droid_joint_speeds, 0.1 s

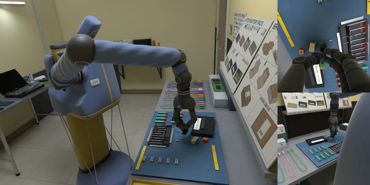R joints 116 20 -116 91 -70 24 -25, 825 -45 895, -1 4 -100, -99 -10 0, 0, tips 0 -9 177, 15 10 178, -15 10 178. Torso joints 527. Base. Camera 1243 -868 1454, -61 71 -36, 78 62 -10

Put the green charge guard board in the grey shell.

[-0.08, 0.09, 0.22, 0.20, -0.13, -0.21, 1.83, 1.00, 0.000, 0.000, 0.000, 0.000, 0.000, 0.000, 0.000, 0.000, 0.000, -0.004, 0.000, 0.000, 0.00]
